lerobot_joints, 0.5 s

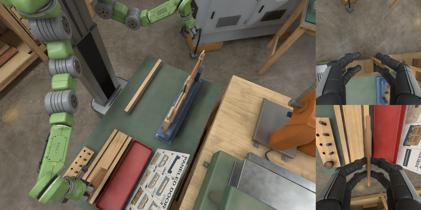R joints 54 37 40 25 145 119 87, 455 -669 153, 13 -1 -99, 99 0 13, 2, tips 19 -8 145, 18 10 144, -18 9 144, -18 -8 144. L joints 21 -23 78 66 126 128 -71, 497 390 191, 26 25 -93, 97 -7 25, 34, tips 18 25 147, 18 -25 146, -18 -25 146, -18 25 146. Torso joints 690. Base. Camera 712 -497 972, -19 38 -91, 88 47 1
{"right_j1.pos": 54.0, "right_j2.pos": 37.1, "right_j3.pos": 39.7, "right_j4.pos": 24.8, "right_j5.pos": 145.4, "right_j6.pos": 119.4, "right_j7.pos": 86.6, "right_grip.pos": 1, "right_thumb_x.pos": 18.7, "right_thumb_y.pos": -7.9, "right_thumb_z.pos": 145.1, "right_index_x.pos": 18.4, "right_index_y.pos": 9.7, "right_index_z.pos": 144.0, "right_middle_x.pos": -18.4, "right_middle_y.pos": 9.2, "right_middle_z.pos": 144.0, "right_ring_x.pos": -18.4, "right_ring_y.pos": -8.4, "right_ring_z.pos": 144.2, "left_j1.pos": 20.6, "left_j2.pos": -22.7, "left_j3.pos": 78.5, "left_j4.pos": 66.0, "left_j5.pos": 126.2, "left_j6.pos": 127.7, "left_j7.pos": -71.3, "left_grip.pos": 27, "left_thumb_x.pos": 18.1, "left_thumb_y.pos": 25.2, "left_thumb_z.pos": 146.6, "left_index_x.pos": 18.4, "left_index_y.pos": -25.1, "left_index_z.pos": 146.2, "left_middle_x.pos": -18.4, "left_middle_y.pos": -25.3, "left_middle_z.pos": 146.2, "left_ring_x.pos": -18.4, "left_ring_y.pos": 25.0, "left_ring_z.pos": 146.5, "t1.pos": 689.9, "forward.pos": 0.0, "left.pos": 0.0, "turn_left.pos": 0.0}

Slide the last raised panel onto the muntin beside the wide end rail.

{"right_j1.pos": 50.8, "right_j2.pos": 30.9, "right_j3.pos": 48.3, "right_j4.pos": 26.8, "right_j5.pos": 140.4, "right_j6.pos": 126.6, "right_j7.pos": 85.9, "right_grip.pos": 0, "right_thumb_x.pos": 18.6, "right_thumb_y.pos": 14.7, "right_thumb_z.pos": 131.6, "right_index_x.pos": 18.4, "right_index_y.pos": -18.9, "right_index_z.pos": 127.4, "right_middle_x.pos": -18.4, "right_middle_y.pos": -19.4, "right_middle_z.pos": 127.4, "right_ring_x.pos": -18.4, "right_ring_y.pos": 21.1, "right_ring_z.pos": 125.7, "left_j1.pos": 20.7, "left_j2.pos": -22.8, "left_j3.pos": 78.5, "left_j4.pos": 66.1, "left_j5.pos": 126.3, "left_j6.pos": 127.7, "left_j7.pos": -71.5, "left_grip.pos": 27, "left_thumb_x.pos": 18.1, "left_thumb_y.pos": 25.3, "left_thumb_z.pos": 146.5, "left_index_x.pos": 18.4, "left_index_y.pos": -24.7, "left_index_z.pos": 146.1, "left_middle_x.pos": -18.4, "left_middle_y.pos": -25.8, "left_middle_z.pos": 146.2, "left_ring_x.pos": -18.4, "left_ring_y.pos": 24.5, "left_ring_z.pos": 145.8, "t1.pos": 690.0, "forward.pos": 0.2, "left.pos": 0.0, "turn_left.pos": 0.0}
